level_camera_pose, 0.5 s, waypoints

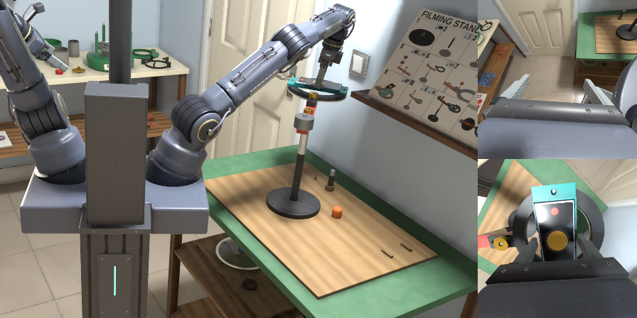R 330 561 1802, -15 99 3, 25 0 97, 81. L -503 524 1653, 54 64 54, 57 20 -80, 110. Base. Camera 1717, 4 44 90, 99 -10 0
R582640701485599503525500597081 L374631663554564554557520420110 B500500500

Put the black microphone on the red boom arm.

R582635700485599503525501597081 L374631663554564555557520420110
